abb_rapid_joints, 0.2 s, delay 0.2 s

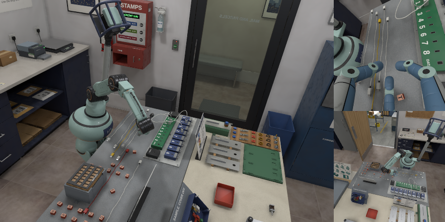R joints 35 43 68 27 109 -1, 413 -181 1050, -34 69 -64, 64 -33 -69, 27, tips 0 -21 147, 19 11 147, -18 11 147. Torso joints 274. Base. Camera 885 -1425 2023, -21 82 -53, 95 30 8
MoveAbsJ [35.1,42.7,68.1,26.8,108.7,-0.6], vmax, fine, tool0;
g_MoveTo 26.7;
Set_thumb [0.0,-21.3,146.8];
Set_index [18.6,10.6,146.7];
Set_middle [-18.5,10.6,146.9];
Set_torso [274.3];
Set_base [0.0,0.0,0.0];

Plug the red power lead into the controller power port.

MoveAbsJ [49.0,47.6,68.9,30.8,108.4,15.6], vmax, fine, tool0;
g_MoveTo 26.6;
Set_thumb [0.0,-20.7,146.1];
Set_index [18.5,10.5,146.7];
Set_middle [-18.7,10.8,147.0];
Set_base [0.1,0.1,0.0];
